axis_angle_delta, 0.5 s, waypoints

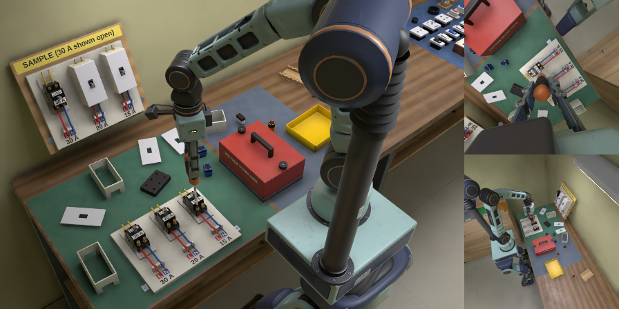R 327 208 1018, 0 0 -100, -92 40 0, 32. Base. Camera -399 664 1920, 55 -44 -71, -62 -79 1

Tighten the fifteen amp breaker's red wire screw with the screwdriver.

position: -0.4 0.2 0.6; rotation: 0.00 0.00 1.00 46.4; gripper: 0.0
